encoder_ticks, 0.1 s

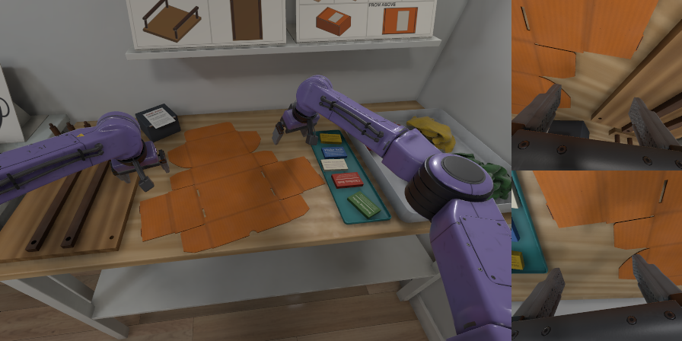R joints 90 26 92 52 -73 -80 35, 740 -196 916, 40 11 -91, -27 96 0, 94. L joints 107 44 70 92 -78 -82 90, 629 233 914, 41 10 -91, -25 97 0, 94. Torso joints 680. Base. Head -7 46. Camera 130 -10 1398, 69 -8 -72, -12 -99 0
3074,2338,3091,2645,1212,1142,2443,94,3260,2549,2840,3100,1165,1115,3066,94,680,0,0,2048,1969,2568

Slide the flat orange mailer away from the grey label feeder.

3070,2343,3097,2644,1199,1146,2454,94,3260,2549,2840,3100,1165,1114,3067,94,680,0,0,2048,1967,2568
